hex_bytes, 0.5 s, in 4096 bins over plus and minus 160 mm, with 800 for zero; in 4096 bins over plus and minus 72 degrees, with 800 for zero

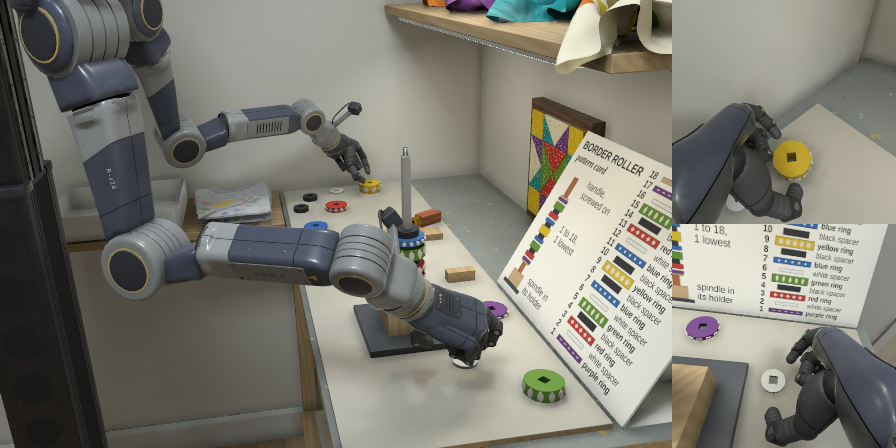R 140 499 825, 6 88 46, 99 0 -13, 39, tips 15 10 115, 15 83 116, 6 44 74, -10 40 66, -21 39 60. L 49 496 1638, 45 88 -11, -22 0 -98, 39, tips 15 -10 115, 15 -84 116, 7 -44 74, -10 -41 66, -22 -39 60. Base. Camera 544, -2 35 94, 100 5 0

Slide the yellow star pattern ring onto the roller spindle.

8008008008008008009858008008008008008008008008008008008008008008007BA7A596D800800800972800800800800800800800800800800800800800800800800800800
